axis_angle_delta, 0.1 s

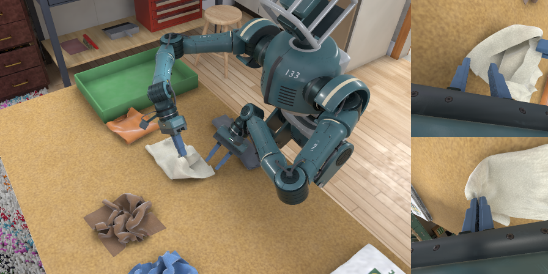R 480 -14 89, -5 57 -82, 7 -81 -58, 2. L 391 42 43, 67 -3 -75, 42 -82 40, 32. Base. Camera 871 787 999, -37 -62 -69, -86 51 1

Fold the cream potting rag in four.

right position: -0.1 0.0 0.0; rotation: 1.00 0.00 -0.06 0.5; gripper: 0.4
left position: 0.1 0.0 0.0; rotation: 0.68 -0.09 -0.73 8.5
base: 0.0 0.0 0.0
